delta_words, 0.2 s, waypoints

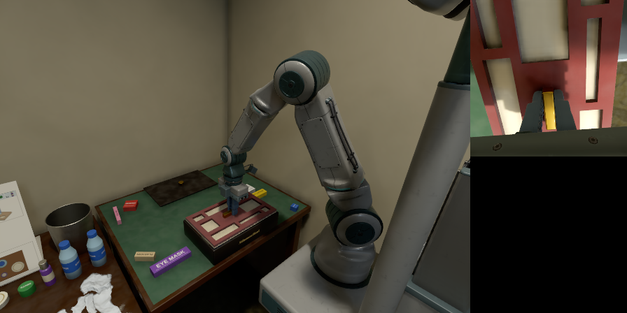R 0 546 731, 0 100 0, 65 0 -76, 14. Base. Camera 638, 1 41 91, 100 -2 0

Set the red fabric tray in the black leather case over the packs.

R down 5 tipaway 0 close 14 B500500500
